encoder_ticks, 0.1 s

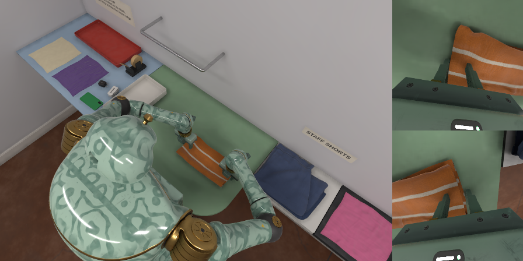R joints 53 34 -77 95 85 -94 -91, 422 -144 14, 0 7 -100, -2 -100 -7, 39. L joints 56 31 -81 94 85 -92 90, 421 124 14, 0 -7 -100, -1 -100 7, 39. Torso joints 379. Base. Camera 17 -284 1129, 39 33 -86, 64 -77 -1
2652,2430,1173,3131,3014,978,1015,39,2684,2403,1125,3122,3016,999,3072,39,379,0,0,2048

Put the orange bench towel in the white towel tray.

2650,2428,1173,3127,3015,981,1011,39,2681,2402,1126,3117,3013,1004,3067,39,378,0,0,2048
